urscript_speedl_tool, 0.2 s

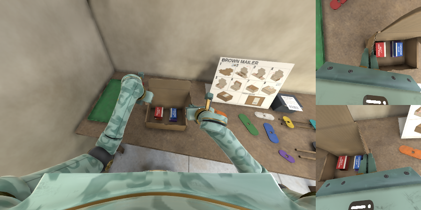R 179 461 319, -5 62 78, 100 -1 7, 2. L -66 463 369, 14 89 43, 94 3 -35, 2. Base. Head 0 54. Camera 629, 0 81 58, 100 0 0

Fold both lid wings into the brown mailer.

speedl(in_tool([-0.038, -0.065, -0.004, -0.74, 0.37, 0.72]), a=5) # right
rq_move(255) # right
speedl(in_tool([-0.034, 0.043, 0.010, 0.36, 0.36, -0.86]), a=5) # left
rq_move(255) # left
set_base([0.000, 0.000, 0.00])
set_head([0.00, 0.00])
